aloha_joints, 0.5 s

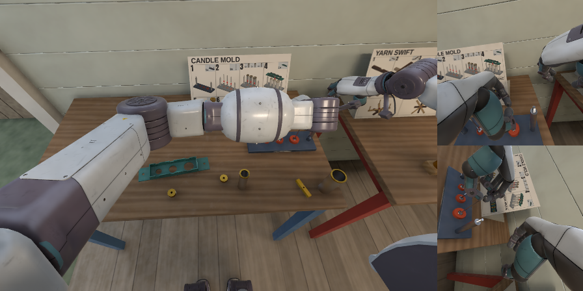R joints 40 79 -44 105 67 -37 -26, 648 -517 175, 33 -33 -88, 70 71 0, 45, tips 21 25 153, 30 90 155, 6 91 154. L joints 72 -2 -90 92 20 -86 117, 588 -357 141, 14 -38 -92, -96 -26 -4, 0, tips 24 -46 132, 28 -69 135, 9 -56 78. Torso joints 565. Base. Head -3 55. Camera 105 -4 694, 57 -3 -82, -5 -100 0
[1.260, -0.036, -1.567, 1.610, 0.348, -1.497, 2.048, 0.00, 0.024, -0.046, 0.132, 0.028, -0.069, 0.135, 0.009, -0.056, 0.078, 0.703, 1.379, -0.774, 1.836, 1.166, -0.654, -0.450, 0.37, 0.021, 0.025, 0.153, 0.030, 0.090, 0.155, 0.006, 0.091, 0.154, 0.565, 0.000, 0.000, 0.000, -0.053, 0.961]

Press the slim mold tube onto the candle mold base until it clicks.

[1.260, -0.036, -1.567, 1.610, 0.348, -1.497, 2.048, 0.04, 0.024, -0.040, 0.133, 0.027, -0.077, 0.135, 0.009, -0.055, 0.092, 0.703, 1.379, -0.774, 1.836, 1.165, -0.654, -0.450, 0.37, 0.022, 0.025, 0.153, 0.030, 0.090, 0.155, 0.006, 0.091, 0.155, 0.565, 0.000, 0.000, 0.000, -0.053, 0.960]
